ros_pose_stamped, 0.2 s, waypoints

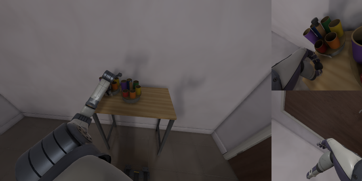R 536 -244 412, 88 47 11, 46 -89 5, 96, tips 15 -12 123, 21 106 124, 4 106 125, -13 107 122, -28 104 102. L 431 641 104, 0 0 -100, -10 -100 0, 25, tips 15 -26 124, 24 -65 125, 6 -66 126, -10 -41 57, -22 -41 51. Head 41 37. Camera 116 57 588, 61 52 -60, 65 -76 0
right_pose: {position: {x: 0.5357, y: -0.2442, z: 0.4121}, orientation: {x: -0.645, y: -0.177, z: -0.726, w: 0.162}}
right_gripper: {position: 0.0960}
right_thumb: {thumb_x: 0.0149, thumb_y: -0.0120, thumb_z: 0.1231}
right_index: {index_x: 0.0211, index_y: 0.1056, index_z: 0.1242}
right_middle: {middle_x: 0.0039, middle_y: 0.1063, middle_z: 0.1253}
right_ring: {ring_x: -0.0126, ring_y: 0.1067, ring_z: 0.1216}
right_little: {little_x: -0.0282, little_y: 0.1044, little_z: 0.1022}
left_pose: {position: {x: 0.4309, y: 0.6412, z: 0.1039}, orientation: {x: 0.999, y: -0.048, z: 0.000, w: 0.000}}
left_gripper: {position: 0.0249}
left_thumb: {thumb_x: 0.0153, thumb_y: -0.0258, thumb_z: 0.1244}
left_index: {index_x: 0.0239, index_y: -0.0655, index_z: 0.1249}
left_middle: {middle_x: 0.0063, middle_y: -0.0659, middle_z: 0.1256}
left_ring: {ring_x: -0.0101, ring_y: -0.0413, ring_z: 0.0567}
left_little: {little_x: -0.0216, little_y: -0.0412, little_z: 0.0512}
head: {pan: 0.708, tilt: 0.644}

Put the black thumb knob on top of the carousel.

right_pose: {position: {x: 0.5358, y: -0.2446, z: 0.4120}, orientation: {x: -0.645, y: -0.177, z: -0.726, w: 0.161}}
left_pose: {position: {x: 0.4580, y: 0.6249, z: 0.1639}, orientation: {x: 0.999, y: -0.048, z: -0.001, w: 0.001}}
left_gripper: {position: 0.0105}
left_thumb: {thumb_x: 0.0160, thumb_y: -0.0389, thumb_z: 0.1212}
left_index: {index_x: 0.0230, index_y: -0.0595, index_z: 0.1231}
left_middle: {middle_x: 0.0060, middle_y: -0.0580, middle_z: 0.1228}
left_ring: {ring_x: -0.0099, ring_y: -0.0437, ring_z: 0.0553}
left_little: {little_x: -0.0214, little_y: -0.0418, little_z: 0.0505}
head: {pan: 0.703, tilt: 0.646}
